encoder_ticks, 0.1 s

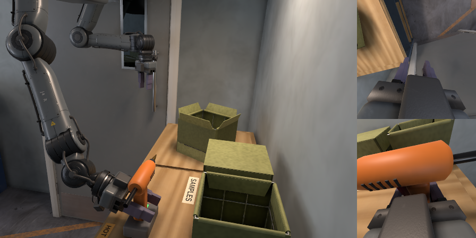R joints 4 25 -10 31 0 37 27, 465 -501 73, 94 0 -34, 0 -100 0, 54. L joints -31 -5 0 125 -45 -96 -75, 237 177 229, 0 0 -100, -89 45 0, 40. Torso joints 781. Base. Camera 605 -1025 506, -15 93 -33, 98 18 5
2092,2338,1929,2403,2045,2474,2359,54,1699,1989,2049,3474,1540,951,1194,40,781,0,0,2048

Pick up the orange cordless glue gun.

2069,2344,1937,2446,2047,2452,2363,52,1699,1990,2048,3473,1539,951,1195,40,781,0,0,2048
